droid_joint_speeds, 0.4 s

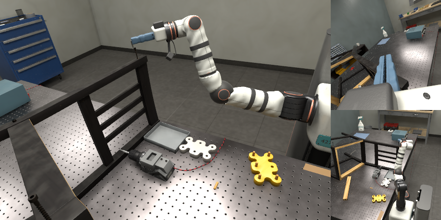R joints 110 61 65 7 -84 -12, 255 -708 396, 64 -76 -11, -77 -63 -12, 3. Torso joints 515. Camera 876 -182 627, -68 -47 -56, -51 86 -10

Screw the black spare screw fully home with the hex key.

[0.65, 0.12, -0.48, 0.66, -0.09, -0.61, 0.98, 0.000]
